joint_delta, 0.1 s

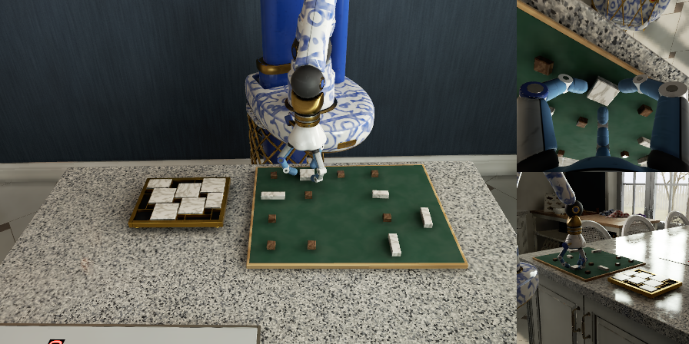R joints 2 20 -27 135 19 28 -112, 347 -142 21, 1 0 -100, 40 92 0, 49, tips 0 -32 133, 28 16 134, -28 16 134. Torso joints 523. Base. Camera 1227 -547 694, -79 25 -56, 33 94 -5

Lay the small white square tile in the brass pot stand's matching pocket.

R503503504501504495496499t500500500i500500500m500500500 B500500500
